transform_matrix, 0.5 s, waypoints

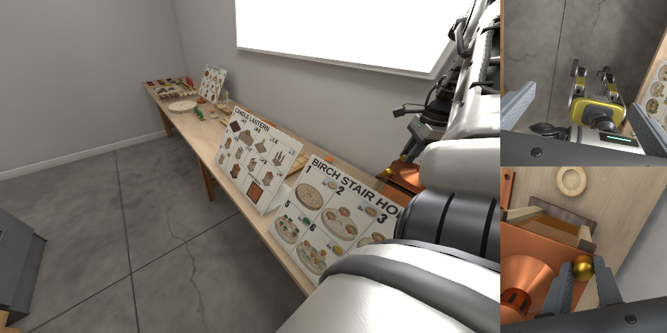R 176 -718 1047, 0 0 -100, 57 -82 0, 25. L 305 152 1414, 0 0 -100, 0 -100 0, 110. Base. Head -35 40. Camera 110 -49 1371, 63 -44 -64, -57 -82 0
right matrix: 0.820 0.572 0.001 0.176 0.572 -0.820 0.000 -0.718 0.001 0.001 -1.000 1.047; gripper: 0.025
left matrix: 1.000 0.000 -0.001 0.305 0.000 -1.000 0.001 0.152 -0.001 -0.001 -1.000 1.414; gripper: 0.110
base: 0.000 0.000 0.000
head: -0.609 0.696

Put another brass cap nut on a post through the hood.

right matrix: 0.921 -0.389 0.003 0.176 -0.389 -0.921 -0.001 -0.718 0.003 0.000 -1.000 1.047; gripper: 0.015
